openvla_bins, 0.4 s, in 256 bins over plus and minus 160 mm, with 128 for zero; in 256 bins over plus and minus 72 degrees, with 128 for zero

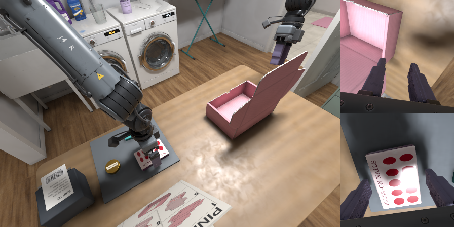R -72 138 580, 9 64 76, -52 -62 58, 94. L 429 -207 645, -12 91 40, 80 -15 58, 40. Base. Camera 1418, -9 -64 -76

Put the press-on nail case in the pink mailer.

129 134 134 128 128 128 238 128 128 128 128 128 128 109 128 128 128
